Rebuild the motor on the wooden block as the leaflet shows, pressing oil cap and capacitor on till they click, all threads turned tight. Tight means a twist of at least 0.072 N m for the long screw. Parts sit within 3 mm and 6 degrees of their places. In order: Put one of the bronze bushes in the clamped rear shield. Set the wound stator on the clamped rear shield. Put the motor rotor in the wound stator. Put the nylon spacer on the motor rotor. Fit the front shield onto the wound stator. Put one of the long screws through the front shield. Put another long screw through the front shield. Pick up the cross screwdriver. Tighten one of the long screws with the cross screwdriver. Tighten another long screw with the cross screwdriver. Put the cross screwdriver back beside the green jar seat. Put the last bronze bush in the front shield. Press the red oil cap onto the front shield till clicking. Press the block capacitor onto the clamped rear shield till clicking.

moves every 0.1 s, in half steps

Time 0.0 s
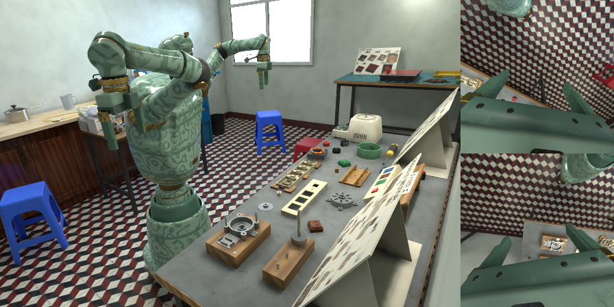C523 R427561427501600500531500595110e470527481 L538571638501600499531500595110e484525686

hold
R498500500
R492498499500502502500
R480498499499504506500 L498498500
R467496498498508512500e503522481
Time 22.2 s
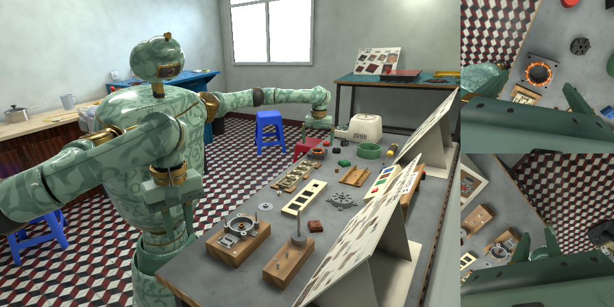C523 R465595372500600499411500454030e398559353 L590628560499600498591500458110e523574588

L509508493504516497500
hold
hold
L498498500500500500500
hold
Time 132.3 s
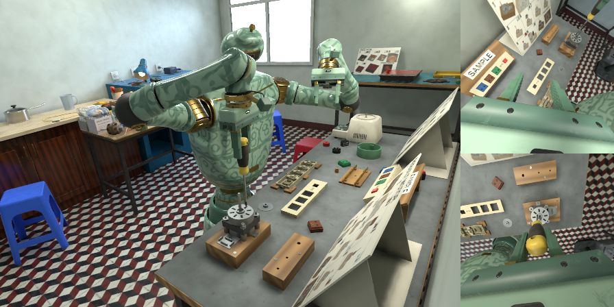C523 R501575423500600500451500413032e433541433 L577564495480574436405500531056e621581559

R498498468500404502500
R494502475500404500500
R491506481500404500500
R488506486500404500500
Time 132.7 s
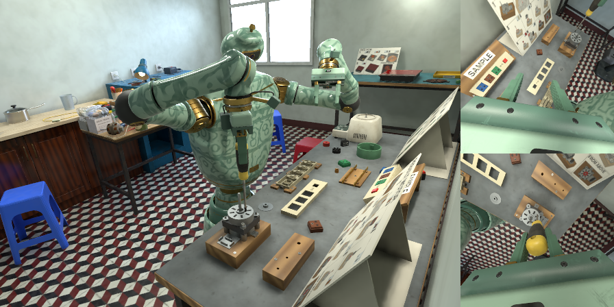C523 R500576417500600500520500402032e433540434 L577564495480574436405500531056e621581559

R488506486500404500500
R488506486500404502500
R490506485500404502500
R495508491500404502500
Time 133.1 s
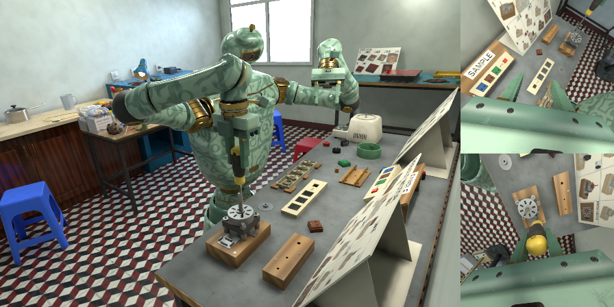C523 R498577413501600500579499439032e431540435 L577564495480574436405500531056e621581559

R498508498500404502500
R498506502500404502500
R498506502500406502500
R500508502500418500500
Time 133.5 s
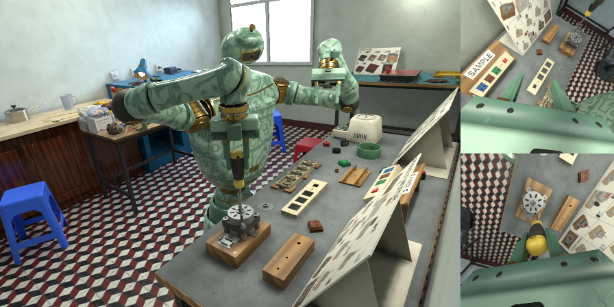C523 R497579413500600500600500504032e430539435 L577564495480574436405500531056e621581559

R500508500500436500500
R498504500502464500500
hold
hold
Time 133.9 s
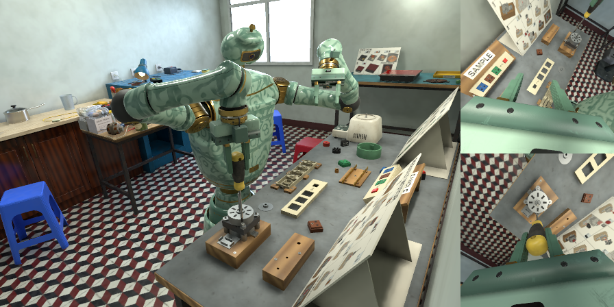C523 R497581413501600501594499534032e430539435 L577564495480574436405500531056e621581559

hold
hold
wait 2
R500500502498532500500
R502502502498566500500
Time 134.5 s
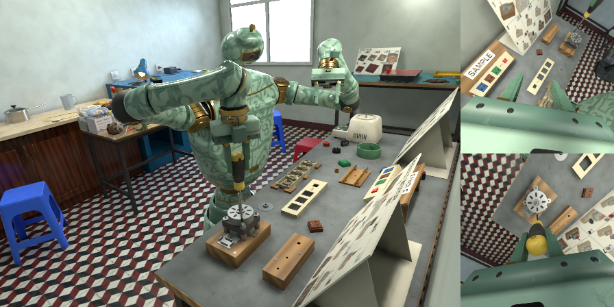C523 R497581413500600500598500518032e430540435 L577564495480574436405500531056e621581559

R502502502500580500500
R500502500500582498500
R500500500498580498500
R500502502498580500500
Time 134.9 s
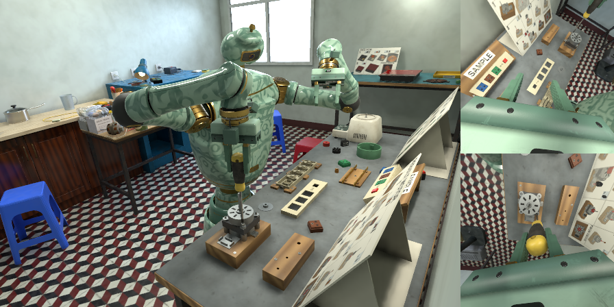C523 R498581413500600500594500467032e430541434 L577564495480574436405500531056e621581559

R502502502500580500500
R502504500500576498500
R500508500500548498500
R498512500500522500500
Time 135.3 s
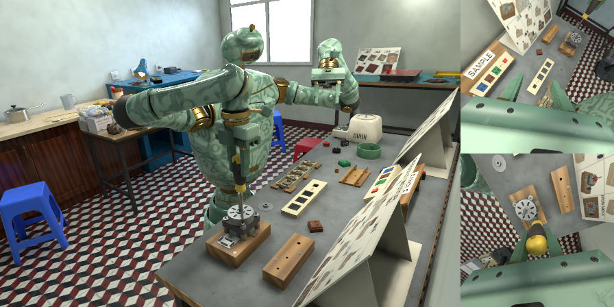C523 R498582413500600500566500425032e431543433 L577564495480574436405500531056e621581559

R500510500498530500500
R500508500498556498500
R500508498498584498500
R500508498498604498500
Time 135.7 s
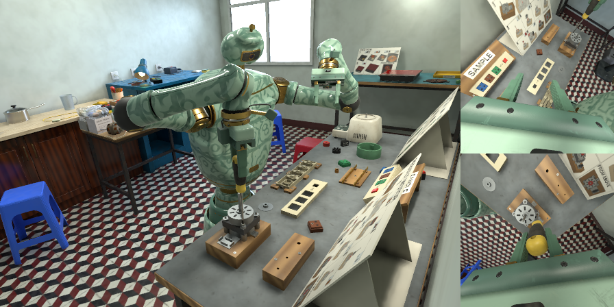C523 R498582413500600499533500406032e431544433 L577564495480574436405500531056e621581559

R500510498498614498500
R500510498498616498500
R500510498497616496500
R500510498497616496500
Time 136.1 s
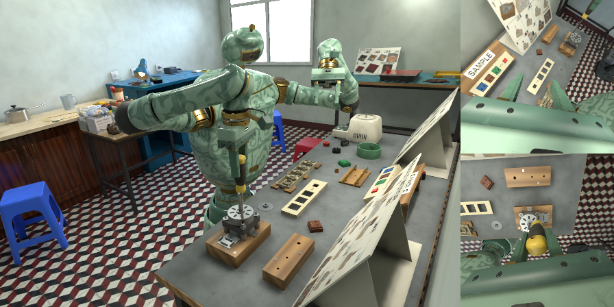C523 R498582413499600499442499418032e432546432 L577564495480574436405500531056e621581559

R500510498498616498500
R500510498500616498500
R500510498499616496500
R500510498497616496500e500510498
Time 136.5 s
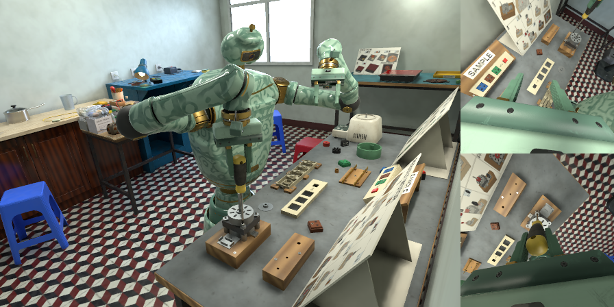C523 R498582413499600500401499489032e432549431 L577564495480574436405500531056e621581559

R500510500498616498500
R500510498500616498500
R500510498499616496500
R500510500499616496500
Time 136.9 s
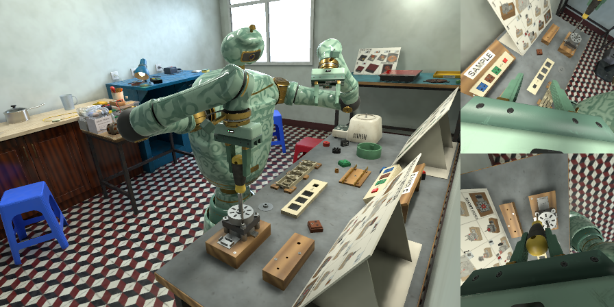C523 R498582413499600500420499560032e433551431 L577564495480574436405500531056e621581559

R500510500497614496500
R502510500499614496500
R500510498499616496500
R500510498499616496500
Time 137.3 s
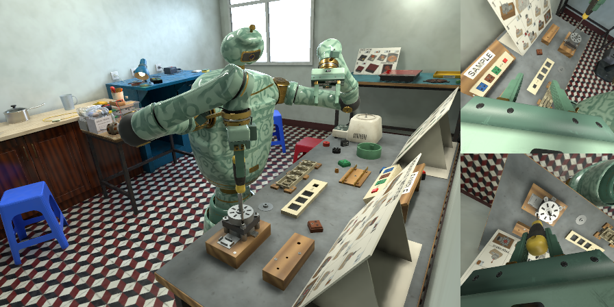C523 R498582413499600499503501600032e434553430 L577564495480574436405500531056e621581559

R502510498499616496500
R502510500499612496500
R500510500499596496500
R500510500499574496500
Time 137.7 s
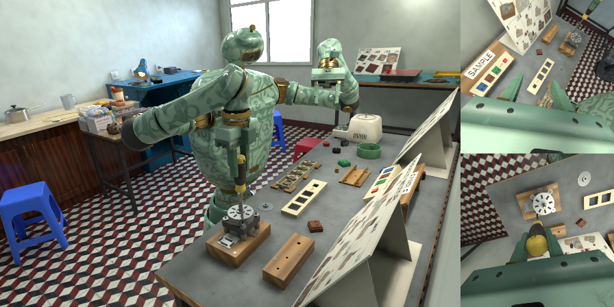C523 R498582413499600499566502575032e434556429 L577564495480574436405500531056e621581559

R502510498501542496500
R502510498502516498500
hold
hold
